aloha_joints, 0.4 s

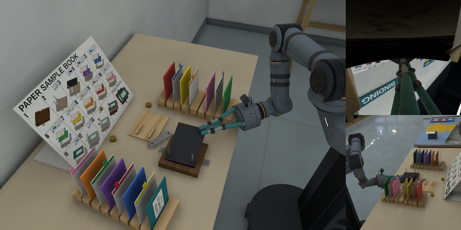R joints -39 114 93 117 58 93 -99, 498 33 67, 90 42 -15, -41 64 -65, 7. Torso joints 853. Base. Camera 514 709 832, 9 -69 -72, -99 -13 0
[-0.681, 1.990, 1.628, 2.047, 1.018, 1.615, -1.733, 0.05, 0.853, 0.000, 0.000, 0.000]

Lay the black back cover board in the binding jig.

[-0.694, 1.992, 1.633, 2.043, 1.048, 1.601, -1.764, 0.17, 0.853, 0.000, 0.000, 0.000]
